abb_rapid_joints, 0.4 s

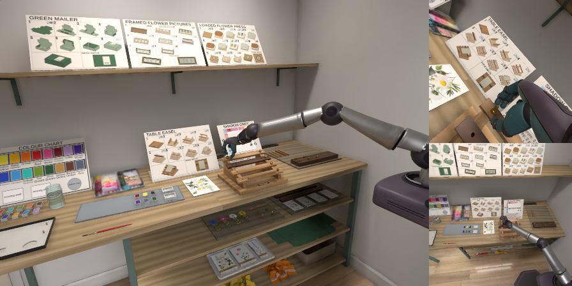R joints -28 70 21 38 -69 30 52, 771 436 149, 34 0 -94, 88 35 32, 24, tips 15 27 125, 24 66 125, 6 67 125, -10 40 66, -21 39 59. Torso joints 690. Base. Camera -350 997 580, 88 -38 -27, -40 -91 -4
MoveAbsJ [-28.1,69.9,21.1,38.1,-69.0,29.9,51.7], vmax, fine, tool0;
g_MoveTo 24.5;
Set_thumb [14.8,26.9,124.6];
Set_index [23.7,66.2,125.5];
Set_middle [6.5,66.6,125.0];
Set_ring [-10.0,40.1,65.9];
Set_little [-21.1,39.0,59.4];
Set_torso [690.1];
Set_base [0.0,0.0,0.0];

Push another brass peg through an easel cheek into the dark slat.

MoveAbsJ [-21.2,56.4,19.4,55.0,-66.4,30.3,55.5], vmax, fine, tool0;
g_MoveTo 24.0;
Set_thumb [14.7,27.1,124.5];
Set_index [23.7,66.5,125.5];
Set_middle [6.5,66.5,125.0];
Set_ring [-10.1,40.1,65.5];
Set_little [-20.8,38.9,59.4];
Set_base [0.1,0.0,0.0];
